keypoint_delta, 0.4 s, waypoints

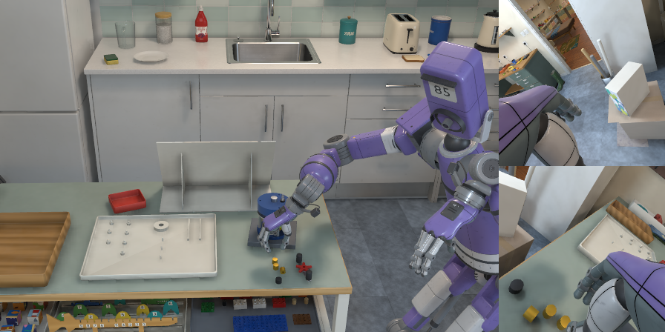R 100 1103 1544, 0 100 0, -99 0 -17, 31, tips 15 24 124, 24 70 126, 6 70 126, -10 40 66. L 413 772 1051, 0 100 0, 83 0 56, 96, tips 15 12 123, 21 -106 124, 4 -106 125, -13 -107 122. Base. Camera 1169, 1 47 88, 100 -2 0

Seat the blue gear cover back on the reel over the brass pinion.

R501534502496501499505501501t500503500i500497499m500496499r500500500 L500500500 B500500500
